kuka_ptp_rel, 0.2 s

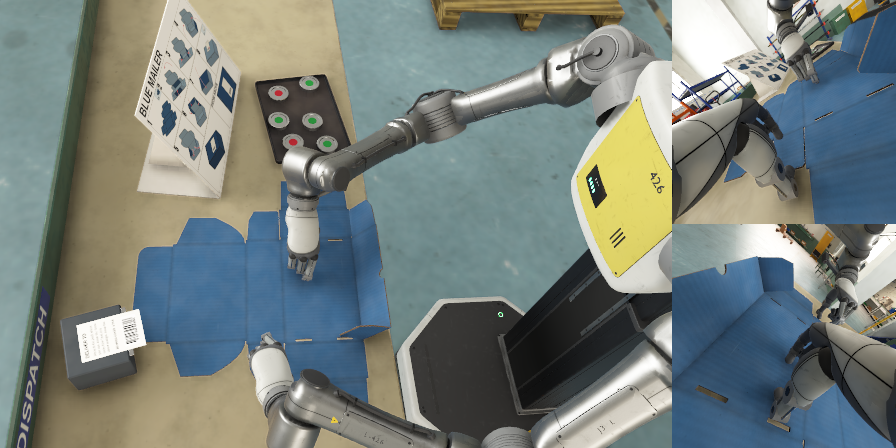R joints 31 26 -32 89 67 -75 -50, 603 -116 6, 1 1 -100, 7 100 1, 27, tips 15 21 122, 17 80 123, 7 47 80, -11 44 71. L joints 39 29 -35 70 91 -56 -62, 690 117 13, 9 -30 -95, -24 92 -31, 29, tips 14 -18 122, 17 -81 123, 7 -47 81, -11 -43 72. Torso joints 801. Base. Camera 725 492 1141, -15 -52 -84, -99 10 11

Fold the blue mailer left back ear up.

R: PTP_REL {A1 0.03, A2 -0.01, A3 0.00, A4 -0.07, A5 0.02, A6 0.00, A7 -0.03}
R: GRIP(31.9)
L: PTP_REL {A1 0.15, A2 -0.13, A3 0.05, A4 -0.44, A5 0.11, A6 -0.08, A7 -0.28}
L: GRIP(25.7)
